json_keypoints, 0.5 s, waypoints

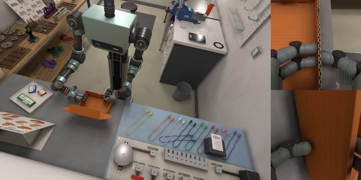R 419 -118 880, -5 73 -68, -5 68 74, 18, tips 0 -15 124, 12 19 132, -12 20 131. L 333 32 897, 5 -75 -66, -100 -4 -4, 0, tips 0 10 129, 12 -5 130, -12 -5 130. Base. Camera 863 344 1914, -56 -7 -83, -27 96 10
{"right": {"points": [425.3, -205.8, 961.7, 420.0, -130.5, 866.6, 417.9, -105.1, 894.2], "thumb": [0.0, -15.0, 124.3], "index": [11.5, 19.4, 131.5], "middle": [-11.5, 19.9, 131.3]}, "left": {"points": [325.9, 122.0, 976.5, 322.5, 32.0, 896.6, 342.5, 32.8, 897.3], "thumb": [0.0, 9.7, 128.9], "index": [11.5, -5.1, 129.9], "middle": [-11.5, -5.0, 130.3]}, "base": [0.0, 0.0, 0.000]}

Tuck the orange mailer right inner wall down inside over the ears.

{"right": {"points": [424.5, -203.6, 962.7, 419.5, -123.5, 873.0, 418.3, -109.8, 887.5], "thumb": [0.0, -3.8, 122.4], "index": [11.5, 5.7, 122.5], "middle": [-11.5, 6.3, 123.0]}, "left": {"points": [326.6, 121.5, 974.5, 322.2, 31.6, 894.5, 342.2, 32.3, 895.1], "thumb": [0.0, -5.5, 118.3], "index": [11.5, 8.8, 120.3], "middle": [-11.5, 8.2, 121.9]}, "base": [0.0, -0.1, 0.000]}
